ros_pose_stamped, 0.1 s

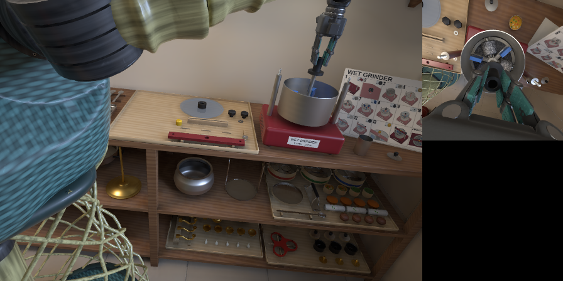R 922 -283 345, -1 0 -100, 55 -84 0, 26. Base. Camera -118 -574 581, 69 49 -54, 63 -77 10
pose: {position: {x: 0.9215, y: -0.2831, z: 0.3449}, orientation: {x: -0.958, y: -0.287, z: 0.003, w: 0.001}}
gripper: {position: 0.0264}
base: {forward: 0.0000, left: 0.0000, turn_left: 0.000}

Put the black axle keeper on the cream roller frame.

pose: {position: {x: 0.9223, y: -0.2827, z: 0.3274}, orientation: {x: -0.958, y: -0.287, z: 0.003, w: 0.000}}
gripper: {position: 0.0000}
